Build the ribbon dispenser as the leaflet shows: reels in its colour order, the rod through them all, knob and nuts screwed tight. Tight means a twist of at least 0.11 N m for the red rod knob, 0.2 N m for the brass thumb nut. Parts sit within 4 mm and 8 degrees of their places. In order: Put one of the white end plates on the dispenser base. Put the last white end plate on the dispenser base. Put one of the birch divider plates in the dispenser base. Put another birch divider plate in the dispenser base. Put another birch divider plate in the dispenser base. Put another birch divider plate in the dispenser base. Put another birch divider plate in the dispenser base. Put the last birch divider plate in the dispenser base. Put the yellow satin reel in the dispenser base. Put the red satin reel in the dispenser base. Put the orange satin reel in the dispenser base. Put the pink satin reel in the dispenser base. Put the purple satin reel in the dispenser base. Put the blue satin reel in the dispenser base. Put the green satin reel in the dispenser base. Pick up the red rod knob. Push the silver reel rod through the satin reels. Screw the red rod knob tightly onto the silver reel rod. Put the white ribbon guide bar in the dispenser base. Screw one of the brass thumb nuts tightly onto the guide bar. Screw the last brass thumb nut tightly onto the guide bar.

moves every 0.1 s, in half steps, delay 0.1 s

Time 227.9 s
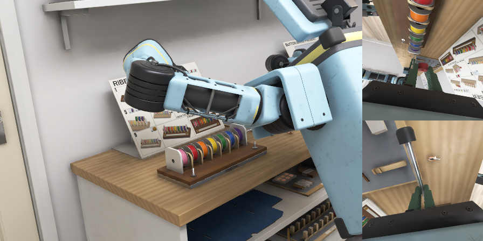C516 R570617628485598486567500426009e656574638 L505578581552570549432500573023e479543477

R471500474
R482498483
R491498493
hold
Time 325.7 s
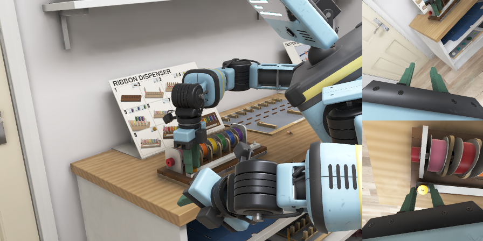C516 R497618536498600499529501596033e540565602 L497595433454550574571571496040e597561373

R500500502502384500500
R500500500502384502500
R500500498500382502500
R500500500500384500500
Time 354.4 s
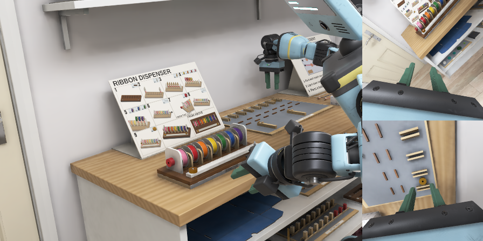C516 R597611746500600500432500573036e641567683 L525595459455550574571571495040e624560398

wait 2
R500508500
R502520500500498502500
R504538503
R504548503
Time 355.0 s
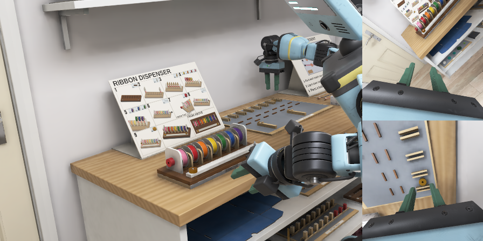C516 R598614746500600500431500573036e642568683 L525595459455550574571571495040e624560398

R502550502
R502544500
R500534500
R500524500
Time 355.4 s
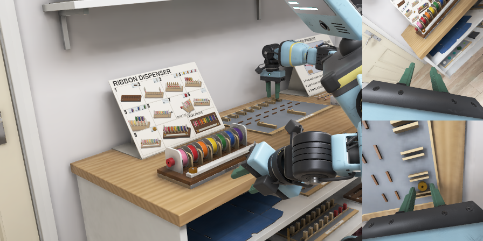C516 R598624747500600500431500572036e643571683 L525595459455550574571571495040e624560398

hold
R500504500
hold
R500500500500500500476
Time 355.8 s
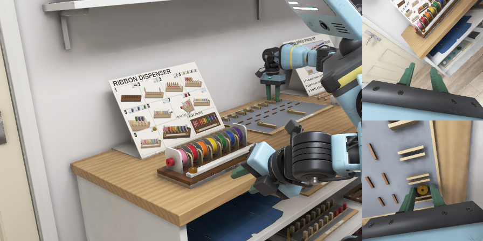C516 R598626747499600500431500572036e643572683 L525595459455550574571571495040e624560398

hold
hold
hold
R500494500
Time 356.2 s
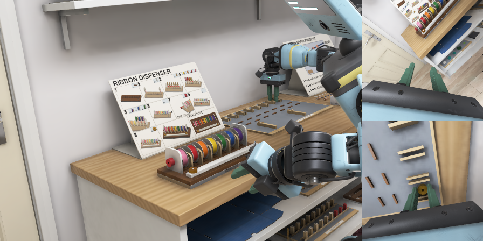C516 R598626747499600500431500572023e643572683 L525595459455550574571571495040e624560398

R500486500
R500470500
R500452500
R500440500
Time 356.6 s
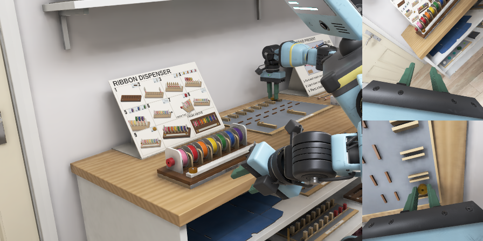C516 R598620747499600500431500573023e643570683 L525595459455550574571571495040e624560398

R500436500
R500444500
R500462500
R500480500
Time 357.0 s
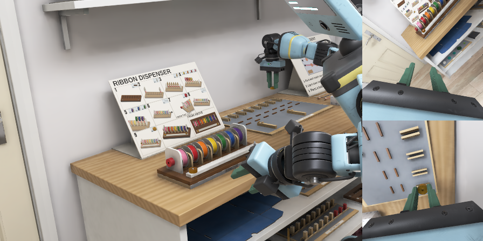C516 R598609747499600500431500573023e641566683 L525595459455550574571571495040e624560398

hold
hold
R500500500
hold
R499500496
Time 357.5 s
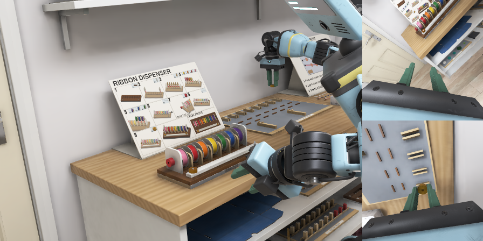C516 R598608747500600500431500573023e640566683 L525595459455550574571571495040e624560398

R496500485
R492498469
R487496448
R482494427
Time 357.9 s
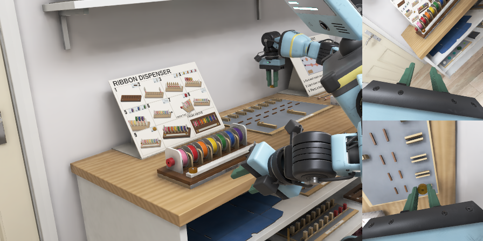C516 R596607740500600501431499573023e647567684 L525595459455550574571571495040e624560398

R476494408
R474494399
R472496395496500499500
R472494393
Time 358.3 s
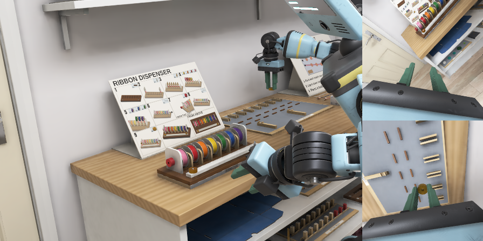C516 R590606720499600501431499572023e657568683 L525595459455550574571571495040e624560398

R472494393
R472494395
R470492395e498492500 Le502500500
R470492395
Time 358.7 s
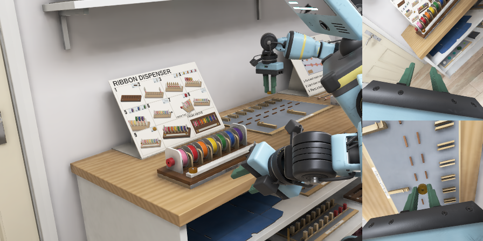C516 R585605700500600500431499573023e659568683 L525595459455550574571571495040e624560398

R470492395
R472496395
R470494395
R470492395
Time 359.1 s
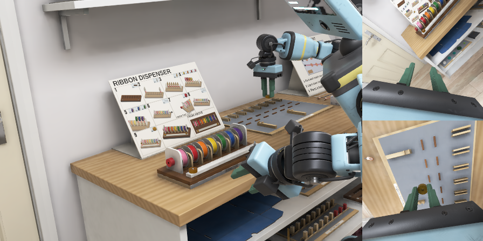C516 R579603677499600500431499573023e655567683 L525595459455550574571571495040e624560398

R472492395
R472492395e439488500
R472494395e434484495
R472492397500500500500e428486492
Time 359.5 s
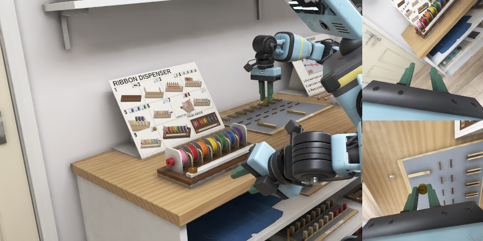C516 R572602651499600500431499573023e640565683 L525595459455550574571571495040e624560398

R472494397e421488487
R472494397e414486480
R472494397e413486474
R470492397e408484467
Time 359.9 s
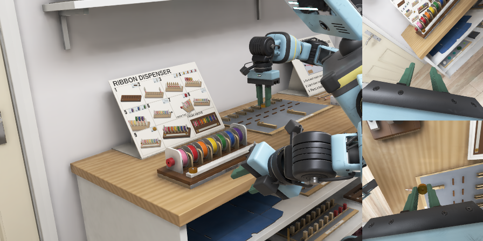C516 R565600629499600500431499573023e622562679 L525595459455550574571571495040e624560398

R470494395e407484459
R472494395e408486453
R472494397500500500500e413482446
R472494399
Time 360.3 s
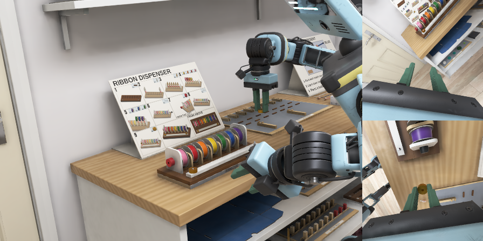C516 R559599606499600500431500573023e602558669 L525595459455550574571571495040e624560398

R472494399
R476508414
R484532441
R492552469
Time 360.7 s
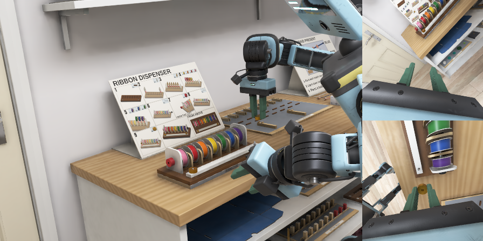C516 R554600589499600500431500572023e590557659 L525595459455550574571571495040e624560398

R497560490
R500552498
R500538500
R500522500
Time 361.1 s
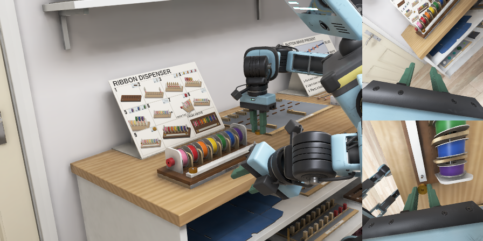C516 R553612586499600500431500573023e586564656 L525595459455550574571571495040e624561398

hold
hold
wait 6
R498498502
hold
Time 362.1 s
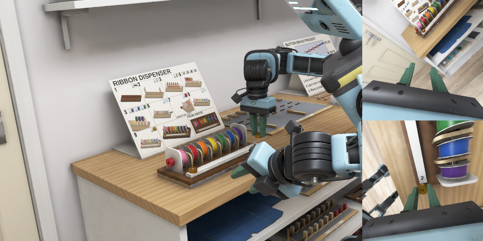C516 R553613587499600500431500573023e587565657 L525595459455550574571571495040e624561398

R500500500
hold
R498500498
R493502495e495494493
R485506490
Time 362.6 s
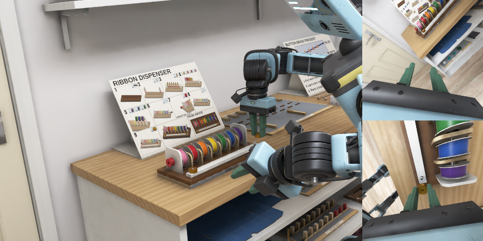C516 R553613587499600500431500573023e586565657 L525595459455550574571571495040e624561398

R480506485
R478508483
R487508490
R498506498
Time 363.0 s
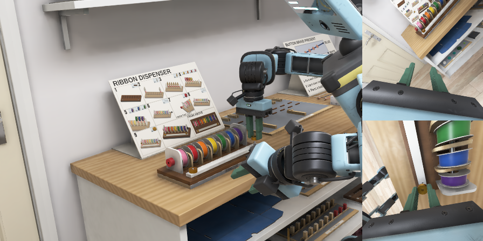C516 R549615583499600500431500573023e583565653 L525595459455550574571571495040e624560398

R502506502
R502506502
R502506500
R500506500
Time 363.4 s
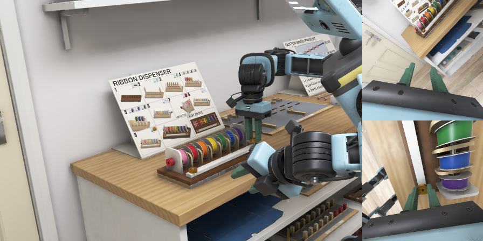C516 R549616584499600499431500572023e584565653 L525595459455550574571571495040e624560398

R500508500
R500506500
hold
hold
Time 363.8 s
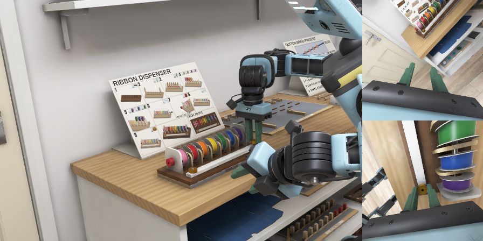C516 R549617584499600500431500573023e584566653 L525595459455550574571571495040e624560398

hold
R500502500500544500500
R500504500500588500500
R500504500500604500500e502494502
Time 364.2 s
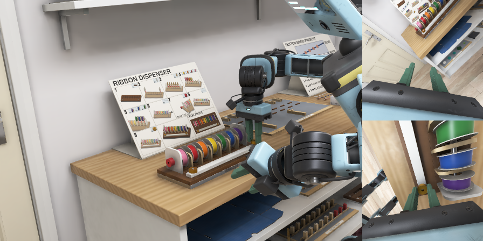C516 R549618583499600499449500586023e584566653 L525595459455550574571571495040e624560398

R498502500500604498500
R498502500500606498500
R498502500502606500500
R498502500502606500500
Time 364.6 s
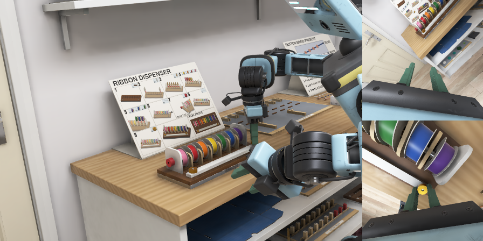C516 R549618584499600499525501597023e584565653 L525595459455550574571571495040e624560398

R498502500500606500500e502492502
R498502500500606500500
R498502500500606500500
R498502500500606500500
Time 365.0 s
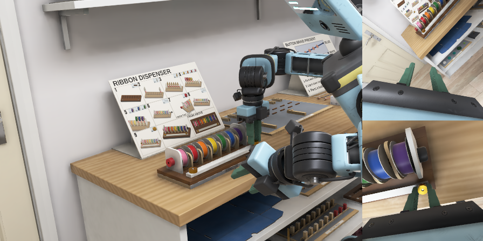C516 R549618584499600499586501551023e584564653 L525595459455550574571571495040e624561398

R496502499500598498515
R496502499500564498510
R498502500500518500500
R502498500500458500500e502494502
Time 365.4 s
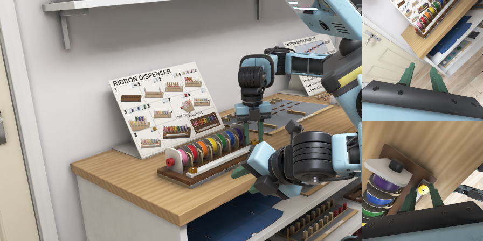C516 R548618584500600499600500496033e584564653 L525595459455550574571571495040e624561398

R502496500500410500500
R500498500500388500500
R500500500500382500500
R500500500500382502500e502502502
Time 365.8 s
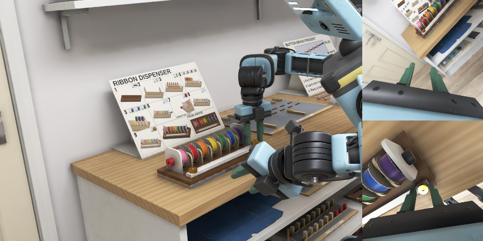C516 R549618584500600500582500557033e583565653 L525595459455550574571571495040e624561398

R500500498498384502500
R500500500498386500500
R500500500500386500500
R500500500500384500500e500496500
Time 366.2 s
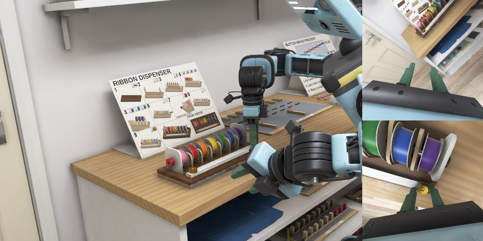C516 R549618584499600499509501600033e583566653 L525595459455550574571571495040e624561398

R502500500500384500500
R500500502500384500500
R500500500500384500500
R500500500500382500500
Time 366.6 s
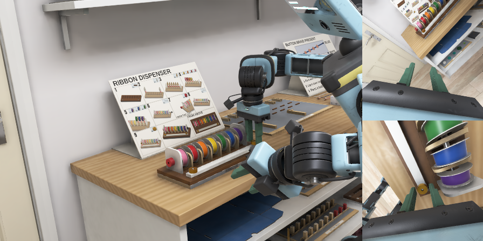C516 R549618584500600500430500572033e583566653 L525595459455550574571571495040e624560398

R500500500498384500500e500502500
R500500500498384500500
R498500502500384502500
R498500500500384502500
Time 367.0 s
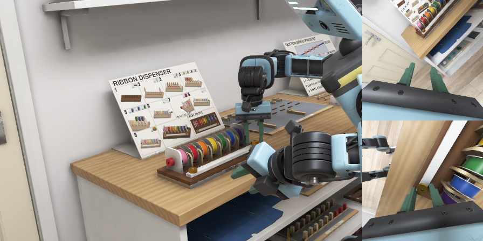C516 R549618584499600500400499493033e583567653 L525595459455550574571571495040e624561398

R500500500500384500500e500500500
R500500500500384500500
R500500500500386500500
R500500500500386500500e500500500
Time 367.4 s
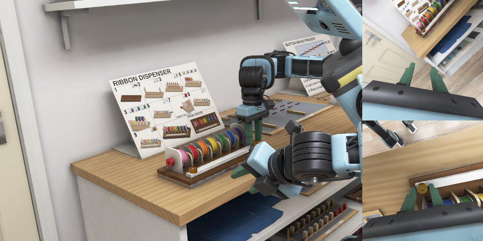C516 R549618584499600500433499426033e583568653 L525595459455550574571571495040e624561398

R500500500500384500500
R500500500500384500500
R500500500500384500500
R498500500500384500500e498500498
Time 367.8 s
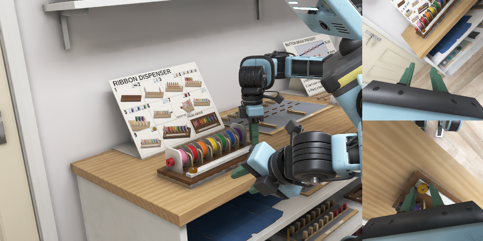C516 R549618584499600500523500403033e583569653 L525595459455550574571571495040e624561398

R498500498500392500479
R500500498500430500500
R500500500500472500500
R499500504500492500500
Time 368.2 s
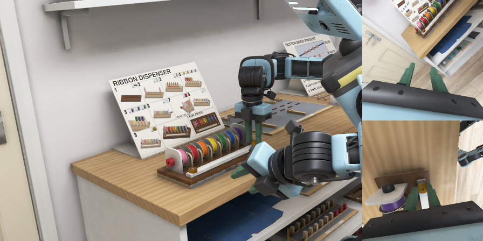C516 R549618583499600499577500436023e583569653 L525595459455550574571571495040e624561398

R499500504500504500500
R499500504502546500500
R499500504502592500500
R499500504500614500500e503492505
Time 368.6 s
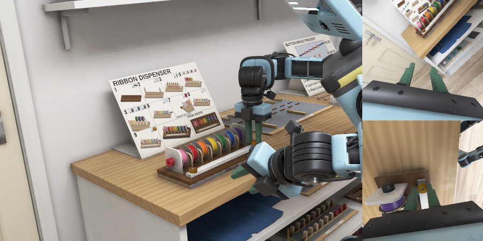C516 R549618583499600499562500421023e583569653 L525595459455550574571571495040e624561398

R499500504500618500500
R499500504502618498500
R502500502500618498500
R502500502500620500500
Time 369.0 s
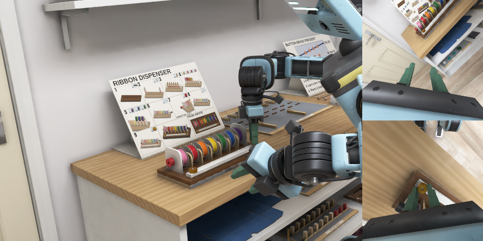C516 R549618584499600499480499402023e583569653 L525595459455550574571571495040e624561398

R502500500502618500500e500492500
R500500500500616498500
R500500500500616498500
R500500498500616500500
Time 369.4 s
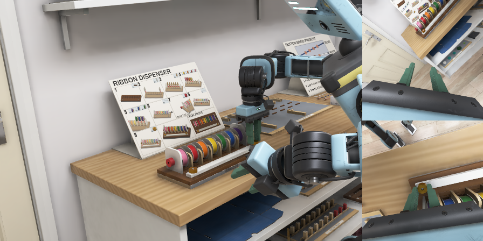C516 R549618584499600499418499443023e584568653 L525595459455550574571571495040e624561398

R500500498502616500500e498492498
R498500498500616500500
R498500498500618500500
R496500497500618500500
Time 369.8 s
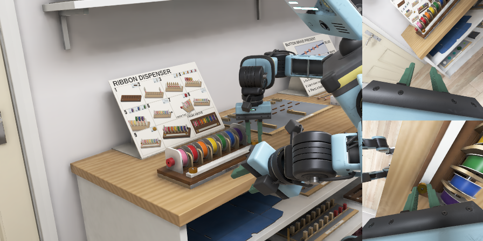C516 R549618584499600500407500537023e584567653 L525595459455550574571571495040e624561398

R496500497500616500500e500492500
R496500497500616500500
R494500497500616500500
R494500499500618500500
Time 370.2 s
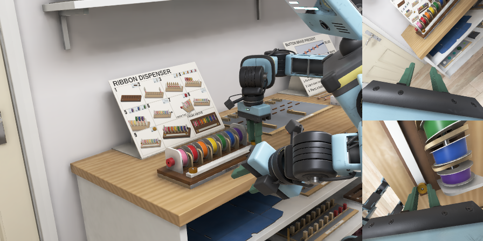C516 R550618584500600500468500595023e584566653 L525595459455550574571571495040e624560398

R494500499502616500500e498494498
R494500499502616500500
R494500501502618502500
R494500501502618502500e502490502
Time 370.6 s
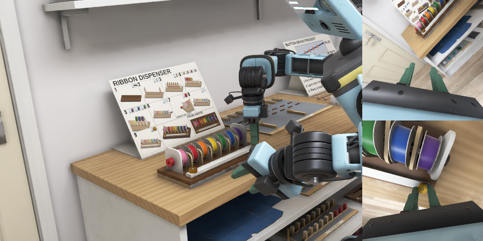C516 R550618583500600499551501586023e584566653 L525595459455550574571571495040e624561398

R494500503502618500500
R494500503502616500500
R494500503502610500500
R495500503502570500500
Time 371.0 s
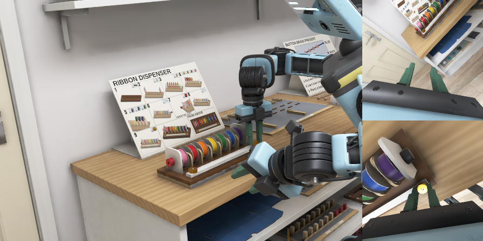C516 R549618583499600499599501517023e584564653 L525595459455550574571571495040e624561398

hold
hold
R497500504502500500500
hold
R497500504502500500514
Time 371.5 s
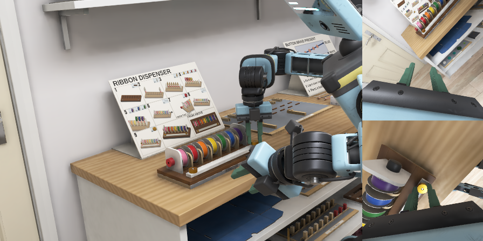C516 R549618583499600499600501496023e584564653 L525595459455550574571571495040e624561398

R497500504502502500510
R497500504502494500500
R498500502500454500500e500498500
R500500500500410500500
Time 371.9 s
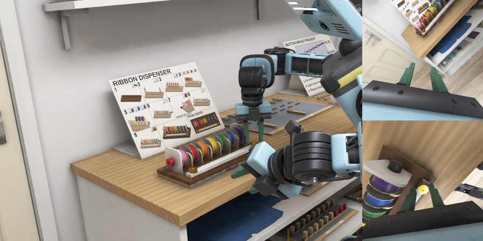C516 R549618584499600499600501501033e584564653 L525595459455550574571571495040e624561398

R500500500500388500500
R500502500500384500500e498504498
R500500500500384500500
R500500500500384502500
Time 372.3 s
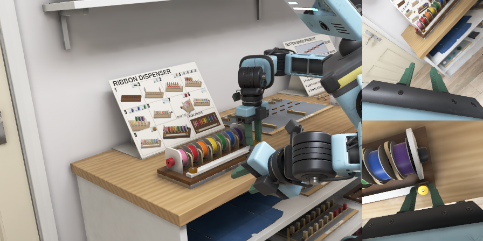C516 R549618584500600500568500574033e583565653 L525595459455550574571571495040e624561398

R502500500500384502500e502502502
R502500500500384500500
R500500500500384500500
R500500500498384500500
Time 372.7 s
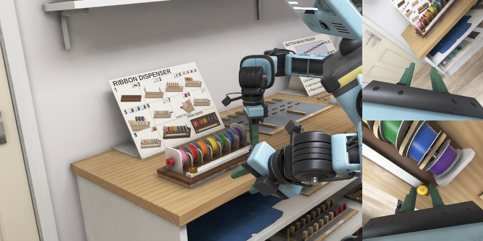C516 R549618584499600500476500597033e583566653 L525595459455550574571571495040e624561398

R500500500500384500500e500500500
R500500500500384500500
R500500500500384500500
R500500502500384500500
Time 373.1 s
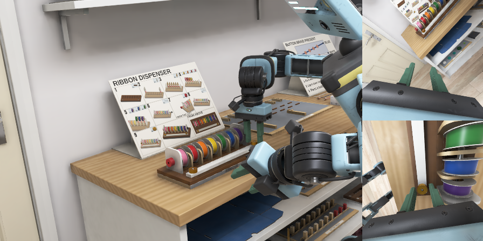C516 R549618584500600500411500545033e583567653 L525595459455550574571571495040e624560398

R500500500498386500500e502498502
R500500500498386500500
R498500500500384500500
R498500500500382500500
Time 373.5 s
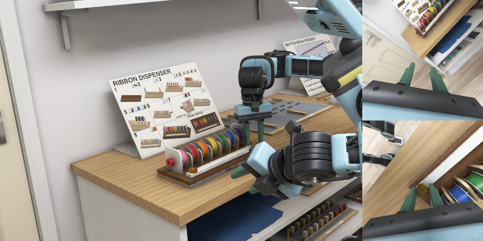C516 R549618584499600500408499461033e583568653 L525595459455550574571571495040e624560398

R500500500500384500500
R500500500500384500500e500500500
R500500500500384500500
R500500500498384500500
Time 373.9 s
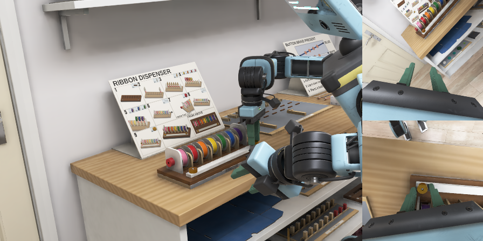C516 R549618584499600500460500408033e583568653 L525595459455550574571571495040e624560398

R500502500498384500500e500502500
R500500500500384500500
R500498500500384502500
R500500498500392500479
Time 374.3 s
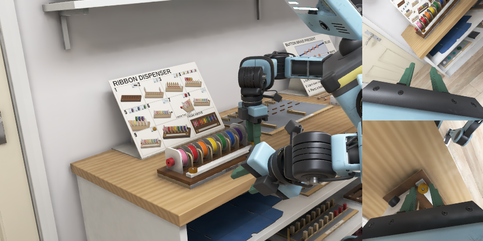C516 R549618584499600499554500416033e583569653 L525595459455550574571571495040e624561398

R500500500500430500500
R498500500500470500500
R498500502500492500500
R498500502500506502500
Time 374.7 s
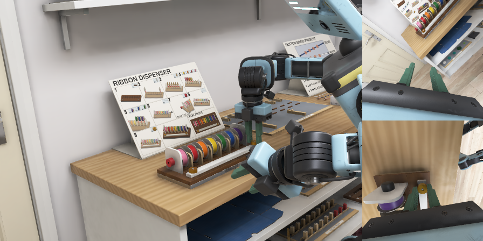C516 R549618583500600499578500438023e583570653 L525595459455550574571571495040e624561398

R498500502500548500500e502490502
R498500502500592500500
R498500502502614500500
R498500502502618500500
